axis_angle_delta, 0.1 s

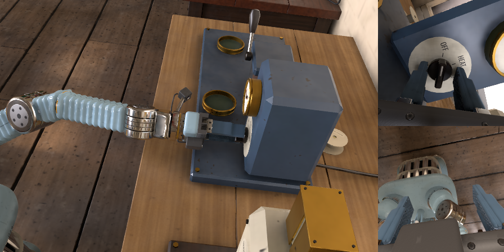R 321 -203 892, 0 0 -100, 0 -100 0, 94. L 836 104 951, 100 -1 0, 0 -50 86, 40. Camera 712 -553 1575, 1 73 -68, 99 7 10

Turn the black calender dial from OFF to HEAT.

right position: 0.0 0.0 0.0
left position: 0.0 0.0 -0.1; rotation: -0.59 0.79 0.17 0.1; gripper: 0.0
